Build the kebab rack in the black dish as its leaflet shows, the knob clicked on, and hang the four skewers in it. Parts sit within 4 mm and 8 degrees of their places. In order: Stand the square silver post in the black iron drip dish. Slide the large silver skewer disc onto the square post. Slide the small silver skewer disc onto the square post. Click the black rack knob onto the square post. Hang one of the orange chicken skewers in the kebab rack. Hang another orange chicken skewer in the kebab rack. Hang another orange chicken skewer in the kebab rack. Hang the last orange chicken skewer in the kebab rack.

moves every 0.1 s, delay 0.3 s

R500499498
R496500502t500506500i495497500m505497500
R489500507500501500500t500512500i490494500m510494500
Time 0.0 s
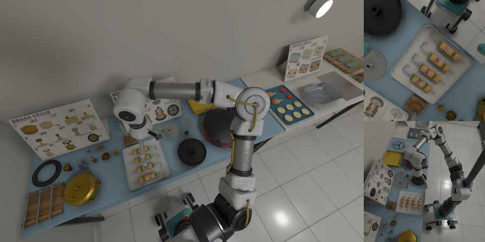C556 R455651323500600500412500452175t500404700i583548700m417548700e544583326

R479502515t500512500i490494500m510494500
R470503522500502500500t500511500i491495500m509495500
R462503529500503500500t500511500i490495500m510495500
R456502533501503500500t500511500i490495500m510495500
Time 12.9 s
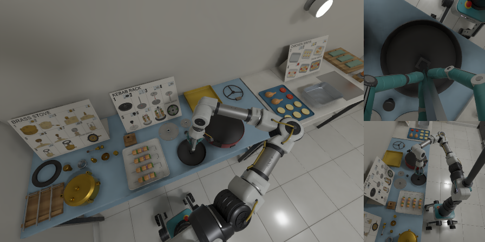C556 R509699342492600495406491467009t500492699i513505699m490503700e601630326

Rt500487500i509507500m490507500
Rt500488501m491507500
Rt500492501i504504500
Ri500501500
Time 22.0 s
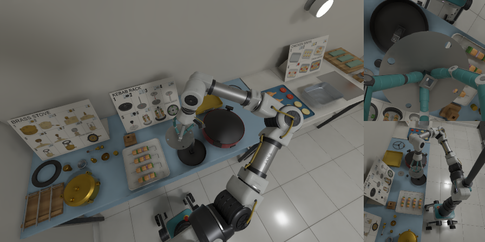C556 R491662342483598495406483470016t500491697i515509699m486508699e588611328

R513498499498500496500
R522498500496500493500
R529499501495500491500
R533499501495499489500
R532500500495499489500
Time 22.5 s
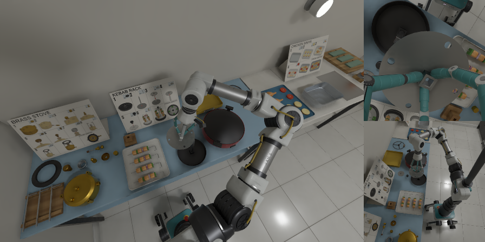C556 R494662342486599493406485470016t500491697i515509699m486508699e589611328

R525503500496499491500t500509497i472490488m528492489
R516507499497500494500
R507510499e504505500
R502511499e504505500
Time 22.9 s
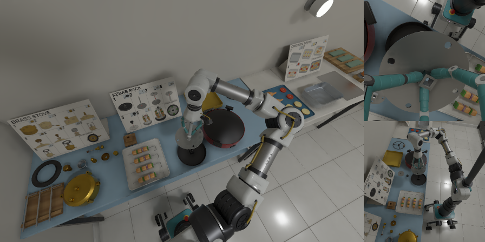C556 R505663342497599487405493470016t500491697i515509699m486508699e590613328

R499510499e503504500
R498510499
R498509499
R498508498
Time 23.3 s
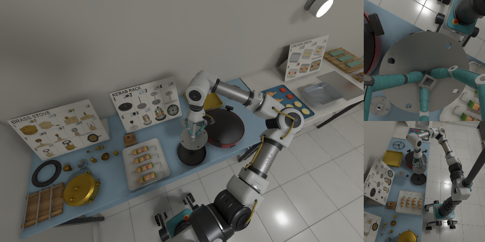C556 R509667342502599485405497470016t500491698i515509699m486508699e591614328

R499507498
R499505498
R500504498502500503500
R501503498503500506500t500508498i472491489m529493489
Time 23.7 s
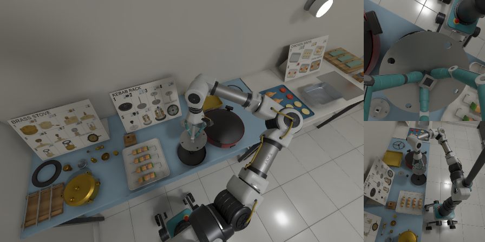C556 R509671342502599485405497470016t500491698i515509699m486508699e591616328

R504502497505500509500
R505502496505500511500
R505503496506500512500i472492489m529493488
R505503496505500512500
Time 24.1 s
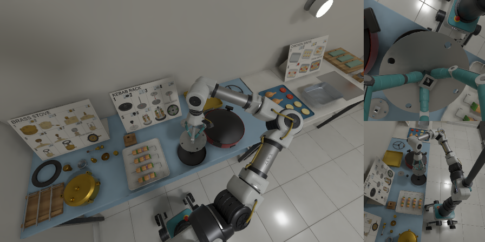C556 R509674342498599487405494470016t500490698i515509699m486508699e595619327

R504503496504500508500
R502501497
R500500498
hold
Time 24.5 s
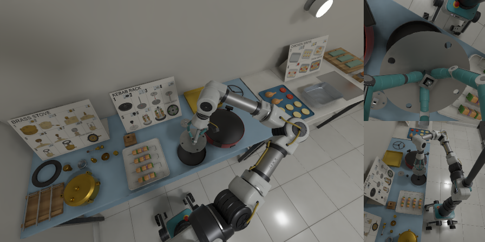C556 R510676342484599494406483469016t500490698i515509699m486508699e604628322

R499498498
hold
hold
Rt499507497
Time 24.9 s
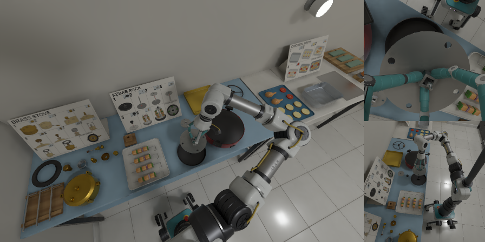C556 R510677342482598495407482469016t500490698i515509699m486508699e604629321

R500498498500500501500
R501499499499500504500
R502501499497500508500
R503503500496500511500
R503504500496500512500
R502504499496500511500
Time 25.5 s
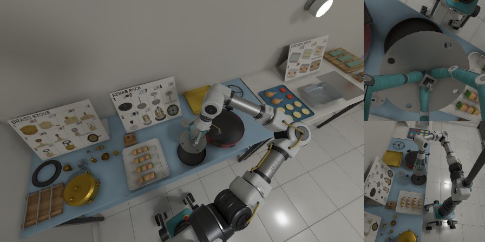C556 R510677342480598494407479469016t500490698i515509699m486508699e607631320

R501503499497500509500t499506499
R500502499498500506500t499505499i471492488
hold
R498500498501500498500
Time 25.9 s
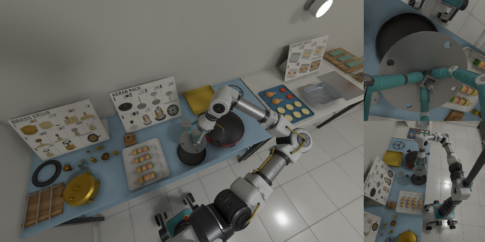C556 R510678342468594490411467470016t500492697i515510699m486509699e611638317

R498502498502500494500
R497509497
R498518498501500497500
R499526498t499504499m530493488
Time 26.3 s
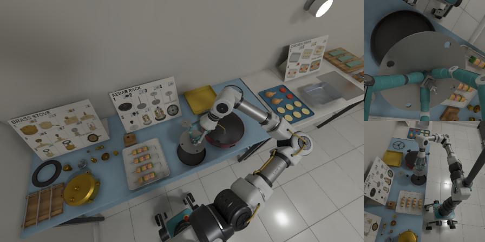C556 R510679342464593489412463471015t500492697i515510699m486509699e612640316

R500532499
R500535498
R500535498t499504499i471492488
R500534498t499505499
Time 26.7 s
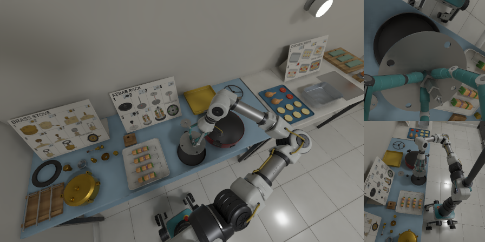C556 R510686342470595490410468470016t500491697i515510699m486509699e611641317

R499535498t499504499
R499535499t499505499
R499533498t499504499
R499526498t499505499
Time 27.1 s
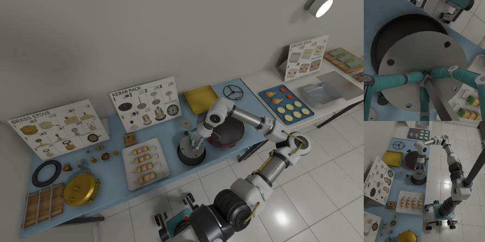C556 R510700342469595490410468470016t500491698i515509699m487508699e613645315

R500519498t499505499
R499513498
R499509499
hold
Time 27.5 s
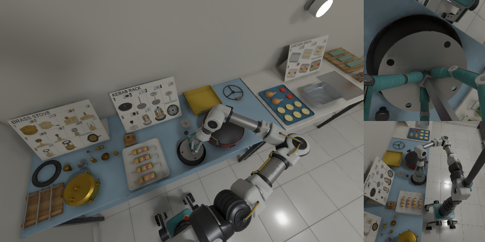C556 R510710342469595490410468470016t500491698i515509699m487508699e613647314

Rt499504499
hold
hold
R498499498t500502500i485496495m516497495
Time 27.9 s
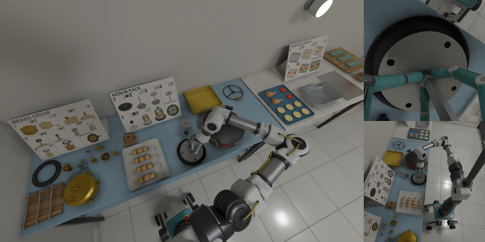C556 R510714342470595490410468470015t500491698i515509699m487509699e613648314

Rt500500501i500500501m500500501
Rt500499500i501501500m499500500
Rt500498500i501501500m499501500
Rt500497500i501501499m499501499
Rt500497500i502502499m498502499
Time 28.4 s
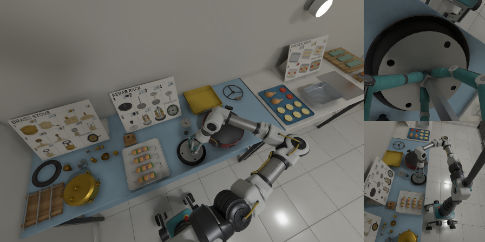C556 R510714342469595491410468470018t500491698i517510700m485509700e613648315

Rt500489501i504503499m496503499
Rt500487502i504502500
Rt500485503i502501501m498501501
R501498499t500485504i499499501
R504493500t500485503i498498500m500499500
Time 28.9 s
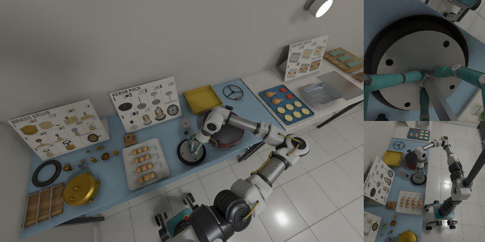C556 R509714342469595490410468470026t500487697i520512699m482511699e614648315

R509486502t500486503
R519481506t500489502
R527475512t500501500i499500500
R529468519501500498500t500507499
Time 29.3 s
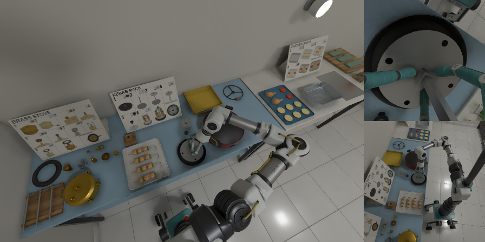C556 R511712342469595490410468470037t500471700i520511699m481511699e614648314

R524462528501499496500t500509499
R513459538502499494500
R502462545502499492500
R488474550503499490500
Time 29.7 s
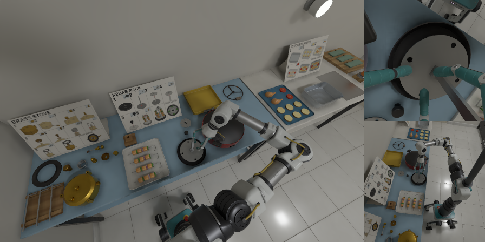C556 R520702349470595491410469470034t500475700i519511699m480511699e616649311

R476489552504499489500
R467508550505500490500e453466539
R463521546505500490500e450472537
R463529542504500491500
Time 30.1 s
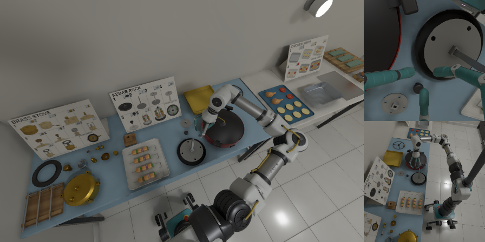C556 R519693366481598493408479468032t500477700i519511699m480511699e605638323

R465532541504499492500
R469532540504499493500
R475527538504499493500
R482519531504500495500
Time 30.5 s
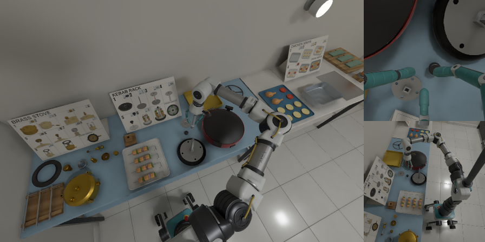C556 R509700381491600496406490467032t500477700i519511699m480511699e592631333

R488512522503500497500
R495505512
hold
hold
